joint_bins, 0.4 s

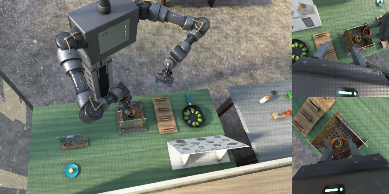R joints 73 19 -110 121 -66 -50 -21, 419 -92 190, 38 18 -91, 44 -90 0, 48. L joints 87 40 -104 124 -44 -22 -76, 482 109 317, 29 -49 -82, -86 -51 0, 70. Torso joints 942. Base. Camera 838 -496 1460, -30 38 -87, 65 75 11

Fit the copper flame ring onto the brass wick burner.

107 128 131 106 156 122 83 89 128 129 128 128 129 128 127 163 128 128 128 128
